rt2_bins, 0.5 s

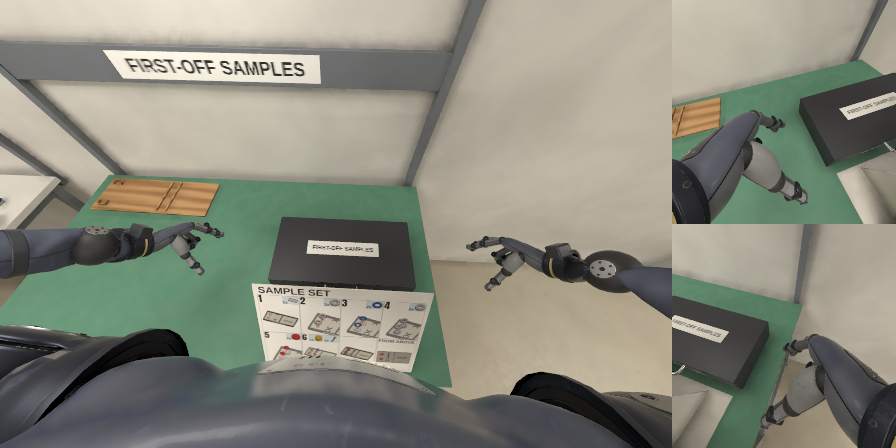R 386 -342 1082, -16 50 -85, 99 5 -15, 96, tips 15 -13 123, 24 104 125, 6 106 126, -10 40 66, -22 39 59. L 356 371 1082, -10 -51 -85, -99 -4 14, 96, tips 15 13 123, 24 -104 125, 6 -106 126, -10 -40 66, -22 -39 60. Base. Head 6 57. Camera 119 7 1638, 54 5 -84, 10 -100 0

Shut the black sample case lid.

1 128 128 128 128 128 128 0 128 128 128 128 128 128 128 128 128 128 128 128 128 128 128 128 128 128 128 128 128 0 128 128 128 128 128 128 128 128 128 128 128 128 128 128 128 128 128 128 128 128
